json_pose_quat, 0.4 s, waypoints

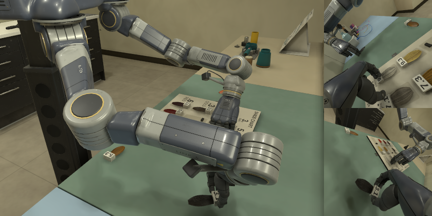R 505 -389 55, 0 0 -100, -23 97 0, 27, tips 15 25 124, 24 67 125, 7 67 125, -10 42 57, -21 41 52. L 514 -129 44, 0 -1 -100, 36 93 -1, 40, tips 15 -19 124, 24 -74 126, 6 -75 126, -10 -40 66, -21 -39 59. Base. Camera 445 -825 524, -14 87 -48, 99 16 -2
{"right": {"position": [0.505, -0.389, 0.055], "rotation": [0.001, -0.114, 0.994, 0.000], "gripper": 0.027, "thumb": [0.015, 0.025, 0.124], "index": [0.024, 0.067, 0.125], "middle": [0.007, 0.067, 0.125], "ring": [-0.010, 0.042, 0.057], "little": [-0.021, 0.041, 0.052]}, "left": {"position": [0.514, -0.129, 0.044], "rotation": [0.002, -0.181, -0.983, 0.004], "gripper": 0.040, "thumb": [0.015, -0.019, 0.124], "index": [0.024, -0.074, 0.126], "middle": [0.006, -0.075, 0.126], "ring": [-0.010, -0.040, 0.066], "little": [-0.021, -0.039, 0.059]}, "base": [0.000, 0.000, 0.000]}

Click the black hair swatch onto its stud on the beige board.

{"right": {"position": [0.510, -0.358, 0.065], "rotation": [0.001, -0.106, 0.994, 0.000], "gripper": 0.012, "thumb": [0.016, 0.045, 0.118], "index": [0.023, 0.058, 0.122], "middle": [0.006, 0.056, 0.121], "ring": [-0.010, 0.043, 0.056], "little": [-0.022, 0.042, 0.051]}, "left": {"position": [0.516, -0.113, 0.059], "rotation": [0.001, -0.185, -0.983, -0.003], "gripper": 0.051, "thumb": [0.015, -0.016, 0.124], "index": [0.023, -0.081, 0.125], "middle": [0.006, -0.081, 0.127]}}
